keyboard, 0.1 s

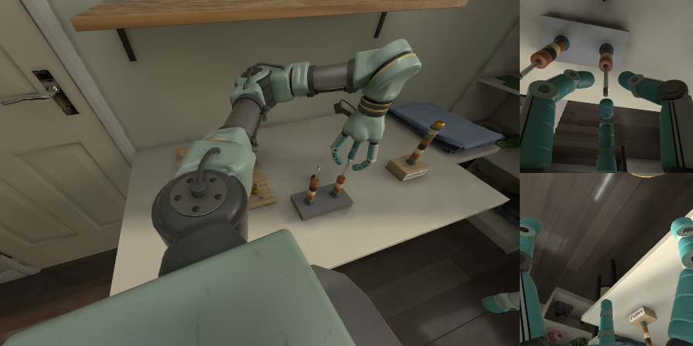R 406 324 49, 0 100 0, -38 0 92, 142, tips 0 -82 147, 71 41 147, -71 41 147. L 247 370 406, 0 100 0, 53 0 85, 32, tips 0 24 147, 21 -12 147, -21 -12 147. Base. Head 67 46. Camera 551, 0 72 70, 100 0 0

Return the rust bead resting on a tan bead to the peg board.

L> d1 f7 x1
